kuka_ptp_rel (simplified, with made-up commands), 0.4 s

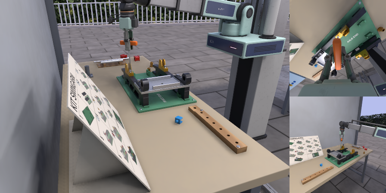R joints -10 99 132 132 1 -99 52, 755 125 1017, 0 1 -100, -68 -74 -1, 16. Torso joints 642. Base. Camera 1015 1127 1237, -28 -86 -43, -95 33 -3

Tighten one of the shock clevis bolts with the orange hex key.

PTP_REL {A1 -0.08, A2 -0.03, A3 -0.1, A4 -0.1, A5 -0.60, A6 -0.09, A7 -46.29}
GRIP(0.3)
